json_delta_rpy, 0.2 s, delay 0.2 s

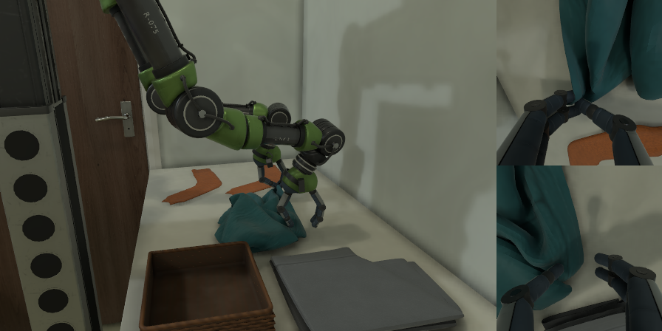R 505 -141 43, 8 0 -100, 95 -31 8, 45, tips 0 -31 146, 12 31 147, -12 31 147. L 534 111 55, 30 0 -95, -89 35 -29, 0, tips 0 2 140, 12 -7 145, -12 -2 143. Base. Camera 104 -965 469, 28 92 -28, 95 -30 -3

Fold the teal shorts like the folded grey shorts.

{"right": {"position": {"x": -0.1, "y": -0.5, "z": -5.9}, "rotation": {"roll": -0.2, "pitch": 1.1, "yaw": 0.0}, "grip": 0.35}}
